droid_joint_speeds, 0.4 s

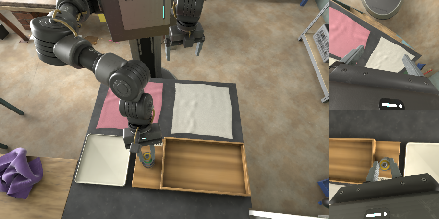R joints 108 7 -107 67 -70 -2 -28, 719 -102 111, 47 -1 -88, -2 -100 0, 30. L joints 131 19 -95 127 -71 35 -158, 373 105 192, 0 0 -100, 0 100 0, 110. Torso joints 583. Camera 859 -79 718, -44 11 -89, 21 98 1

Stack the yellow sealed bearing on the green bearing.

[-0.04, 0.00, -0.06, 0.03, 0.07, -0.03, 0.03, 1.00, 0.00, 0.00, 0.00, 0.00, 0.00, 0.00, 0.00, 0.00, 0.000]
